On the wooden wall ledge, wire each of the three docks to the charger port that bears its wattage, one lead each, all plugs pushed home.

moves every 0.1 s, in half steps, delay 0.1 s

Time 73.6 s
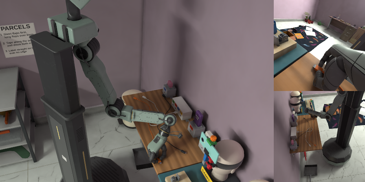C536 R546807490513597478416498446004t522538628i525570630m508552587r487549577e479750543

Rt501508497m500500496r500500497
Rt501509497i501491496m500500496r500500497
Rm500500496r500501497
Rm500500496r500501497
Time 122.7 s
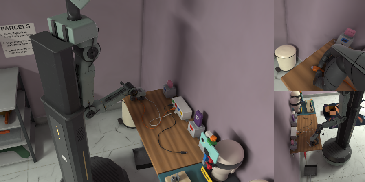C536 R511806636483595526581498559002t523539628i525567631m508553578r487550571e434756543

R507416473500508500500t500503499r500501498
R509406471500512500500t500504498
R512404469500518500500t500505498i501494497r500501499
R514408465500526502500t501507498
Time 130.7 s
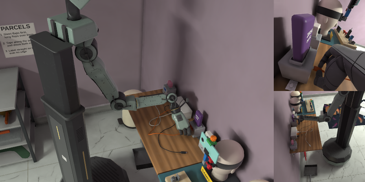C536 R596802543532595503519497402002t522540629i524568631m508554576r486552568e483748558

R512498503
R513498506
R513498506
R513498506
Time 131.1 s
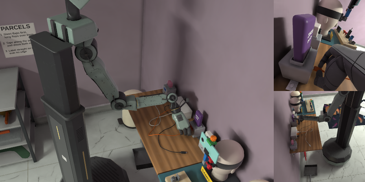C536 R597801544532595503519497402002t521540628i524568631m508554576r487552567e484748558

R515500506
hold
R515500506
hold
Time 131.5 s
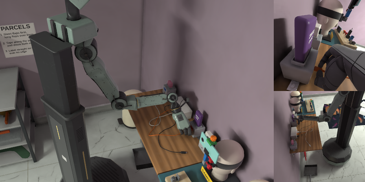C536 R597801544533595503519497402002t520540628i524568631m508554576r487552567e484748558

hold
R512500503
hold
hold
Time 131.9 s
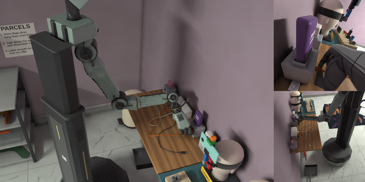C536 R598801544533594503519497402002t520540628i524568631m508554576r487552567e485748558

R509500507t507518491
hold
R512500503
R514500500
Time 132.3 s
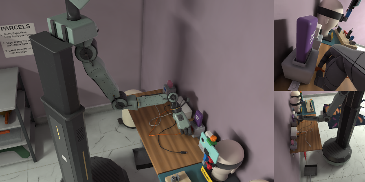C536 R598801544533595503519497402002t521540628i524568631m508554576r487552567e485748558

R514500504
R513500508
R515500508
R515500506500500500500
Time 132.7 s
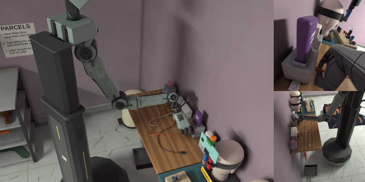C536 R598801544532595503519497402002t521540628i524568631m508554576r487552567e485747558

Rt504519491i504481488
hold
hold
R508500501t502510496i502490495
R500500498t501500500i500499500
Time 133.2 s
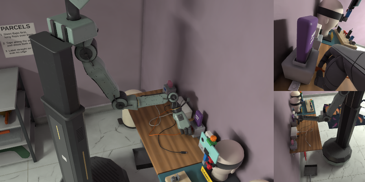C536 R598801544532595503518497402002t520540628i525568631m508554576r487552567e485747558

R498500498t500499500i500501500
Rt500499500
Rt500499500i500501500
Rt500499500i500501500
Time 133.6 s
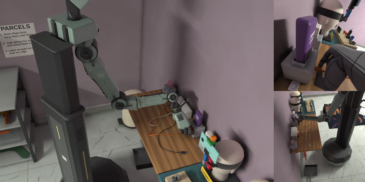C536 R598801544533594503519497402004t521538628i525569632m508554576r487552567e484748558

Rt500495500i499505499m500500501r500500501
R500500500t501493502i499508499m500499506r500498505
Rt501496500i499506499m500500507r500499506
Rt501500500m500500507r500499506
Rt501503499m499500507r500499506
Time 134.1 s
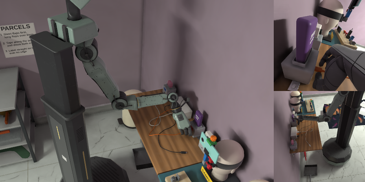C536 R598801544532595503519497402013t521533629i524576631m508553580r487550570e484748558

Rt501503500m499499506r500499505
R494494499r500499505
R484486496m500500502r500499503
R471484491
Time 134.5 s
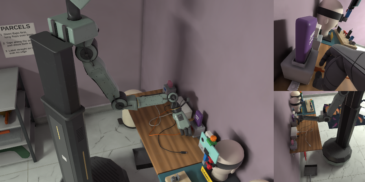C536 R597800544532595503519497402010t522535629i523577631m508552589r487549578e484748558

R459484485
R463490488
R481496494
hold
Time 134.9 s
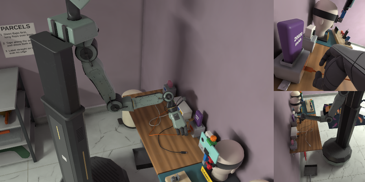C536 R591797541533594503519497402010t522536629i523577631m508553589r487548580e476751556

hold
hold
R489480493t500496500i500504500
R478460481t500495500i500505500
